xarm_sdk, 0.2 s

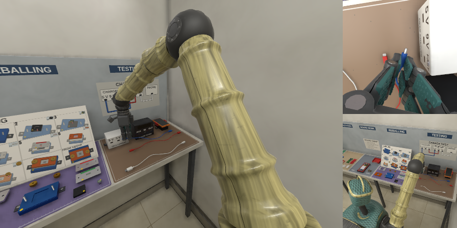R 811 -204 81, 0 0 -100, 92 -39 0, 8. Base. Camera 127 -53 475, 77 -53 -36, -57 -82 0
arm.set_servo_cartesian([811.3, -203.7, 81.3, 179.8, 0.0, 66.8])
arm.set_gripper_position(62)
base.move(0.0, 0.0, 0.0)

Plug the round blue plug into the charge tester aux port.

arm.set_servo_cartesian([807.8, -226.3, 84.3, 179.8, 0.0, 51.8])
arm.set_gripper_position(0)
base.move(0.2, 0.0, 0.0)
